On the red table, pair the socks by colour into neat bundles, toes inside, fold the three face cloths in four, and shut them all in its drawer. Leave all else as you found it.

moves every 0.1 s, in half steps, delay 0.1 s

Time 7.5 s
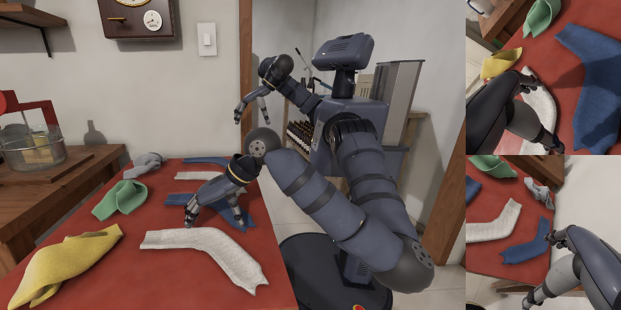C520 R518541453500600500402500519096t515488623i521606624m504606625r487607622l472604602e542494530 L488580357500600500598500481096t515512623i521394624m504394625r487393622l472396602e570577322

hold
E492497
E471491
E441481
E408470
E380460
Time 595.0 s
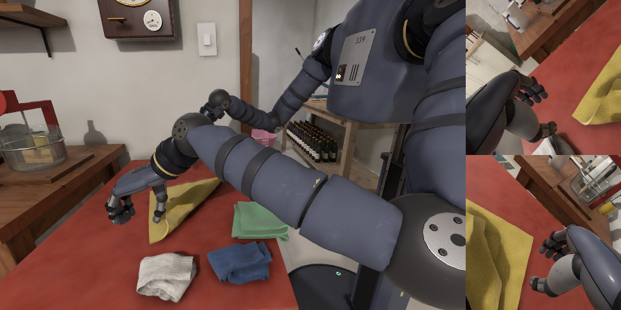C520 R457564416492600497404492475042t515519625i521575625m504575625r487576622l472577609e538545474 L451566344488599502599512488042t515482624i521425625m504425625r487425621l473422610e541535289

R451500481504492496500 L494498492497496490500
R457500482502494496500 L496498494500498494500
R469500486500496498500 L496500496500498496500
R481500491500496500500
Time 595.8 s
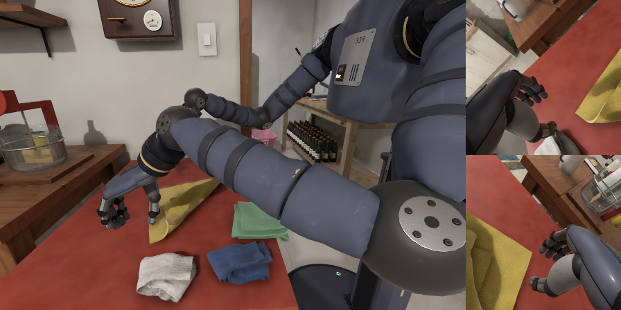C520 R445564411496600499405496468042t515519625i521575625m504575625r487576622l472577609e529541468 L450566342494600501599506491042t515482624i521425625m504425625r487425621l473422610e539534290

R488506495500492498500t500501500i500499500r500499500 L499504512500492496500t500499500r500501500l500501500
R477510487500486498500 L497508524500488494500t501494499i500502500m500501500
R471516482502480498500i500501500l500499500 L498514534500484494500t500497500i500503500m500503500r500503500
R467524480502476498500i500499500m500499500 L496520538500480492500t500496500i500502500m500501500r500502500l500502500
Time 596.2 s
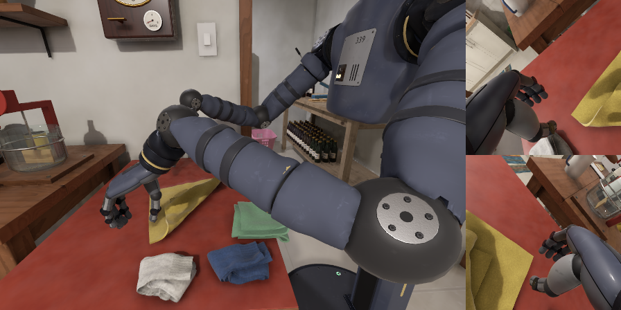C520 R441566408498600499409498459041t515519625i521575625m504575625r487575622l472577609e526538466 L449567347498600500600502500037t515478624i521426625m504426625r487426621l473423610e536535296

R467528478502476498500t500501500i501500500r500499500l500498500 L498526538500480492500t500491498i500505499m500503499r500502500l500503500
R473532481502482498500t500505499i500497500m500498500l500499500 L498528534500484494500t500498500i500501500m500501500
R479534485502488498500t500501500i500499500m500499500 L499530526500490494500t501494499i500504500m500502500r500501500
R487538489500494498500 L501536518t500505501i500499501m500501501
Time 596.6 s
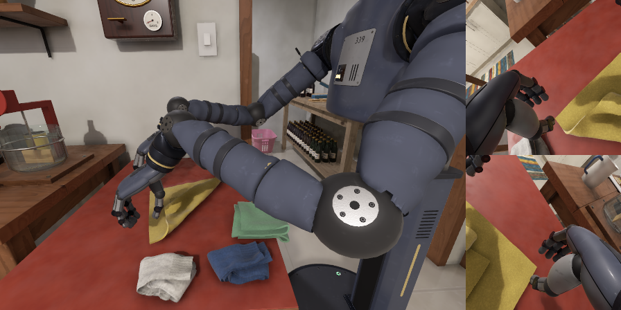C520 R435573405500600500415501447036t515522624i521573625m504573625r487574622l472576609e521535460 L449574354504600500599496512030t515473624i521429625m504428625r487428621l473426610e533538304

R492542492502498498500i500499500r500499500 L503538516500498496500t500503500m500499500
R496542494502500498500 L505540512t500505501i500499500m500501500
R496538496502500498500 L504536508
R500528498 L504528502
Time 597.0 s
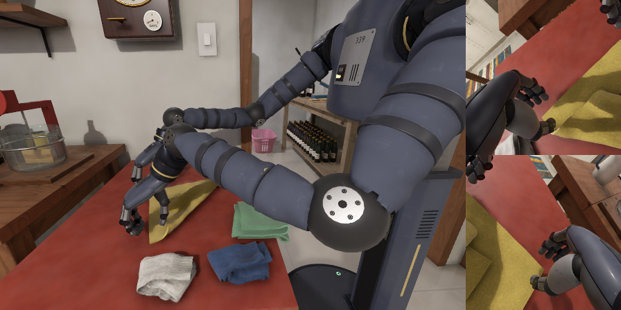C520 R434582403503600501416503446037t515521625i521572625m504573625r488573622l472576609e521535457 L450582356506600500599494513033t515477624i521429625m504429625r487428621l473426610e534540308

R500516498 L504516500
R500508500500500500500 L502508500
hold
hold
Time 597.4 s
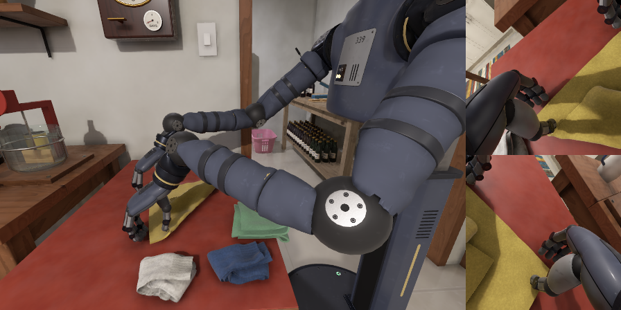C520 R434584403503600502416503446037t515521625i521572625m504573625r488573622l472576609e521536456 L450584356505600500599495512033t515478624i521429625m504429625r487428621l473426610e534541308

hold
L502500500
R500504500 L502504500
R500506500 L502506500
R502506500 L500506502
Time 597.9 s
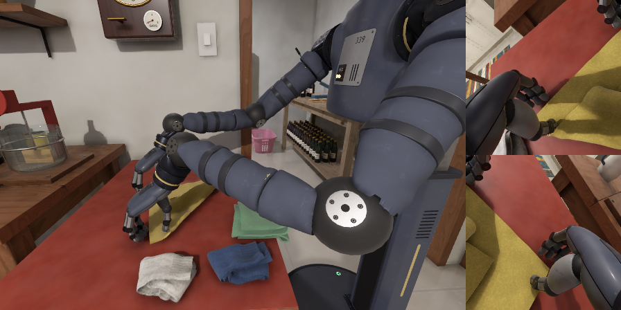C520 R434585403503600502416503446037t515521625i521572625m504573625r488573622l472576609e521536456 L450585356505600500599495512033t515478624i521429625m504429625r487428621l473426610e535541308

R502506500 L500506500
R500506500 L500506500
R500506500 L500506500
L502508500
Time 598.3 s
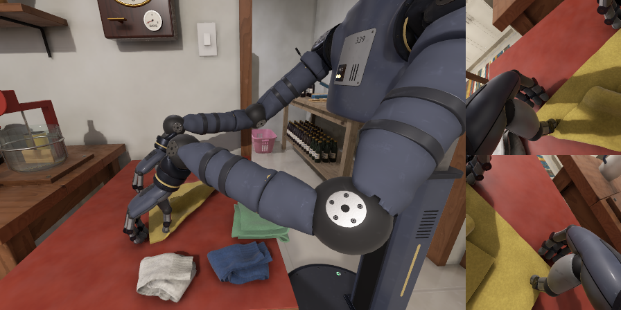C520 R434586403503600502416503446037t515521625i521572625m504573625r488573622l472576609e521536455 L450586357505600500599495512033t515478624i521429625m504429625r487428621l473426610e535541308

Lt500499500
R500506500
L500508500
hold
Li501500501
Rt501500500
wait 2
